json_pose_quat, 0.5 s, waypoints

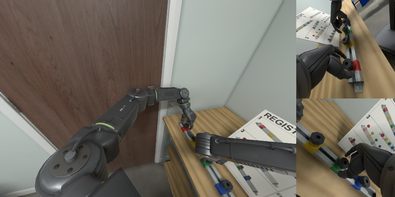R 471 21 53, 0 0 -100, 88 -48 0, 32, tips 10 10 104, 13 72 105, 5 37 57, -8 35 51, -18 33 46. L 581 192 53, 0 -1 -100, 21 98 -1, 30, tips 14 -11 104, 13 -70 106, 6 -37 57, -9 -34 50, -18 -33 46. Base. Camera 116 64 548, 57 59 -57, 71 -70 0
{"right": {"position": [0.471, 0.021, 0.053], "rotation": [0.000, 0.861, 0.509, 0.001], "gripper": 0.032, "thumb": [0.010, 0.010, 0.104], "index": [0.013, 0.072, 0.105], "middle": [0.005, 0.037, 0.057], "ring": [-0.008, 0.035, 0.051], "little": [-0.018, 0.033, 0.046]}, "left": {"position": [0.581, 0.192, 0.053], "rotation": [0.001, -0.107, -0.994, 0.005], "gripper": 0.030, "thumb": [0.014, -0.011, 0.104], "index": [0.013, -0.070, 0.106], "middle": [0.006, -0.037, 0.057], "ring": [-0.009, -0.034, 0.050], "little": [-0.018, -0.033, 0.046]}, "base": [0.000, 0.000, 0.000]}

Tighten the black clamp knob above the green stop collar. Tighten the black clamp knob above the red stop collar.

{"right": {"position": [0.472, 0.022, 0.053], "gripper": 0.030, "thumb": [0.012, 0.010, 0.105], "index": [0.013, 0.069, 0.106], "middle": [0.005, 0.037, 0.062], "ring": [-0.008, 0.034, 0.055], "little": [-0.018, 0.033, 0.047]}, "left": {"position": [0.581, 0.191, 0.053], "rotation": [-0.002, -0.003, -1.000, 0.003], "gripper": 0.024, "thumb": [0.013, -0.016, 0.104], "index": [0.013, -0.065, 0.106], "middle": [0.006, -0.037, 0.062], "ring": [-0.009, -0.034, 0.056], "little": [-0.017, -0.033, 0.051]}, "base": [0.000, 0.000, 0.001]}
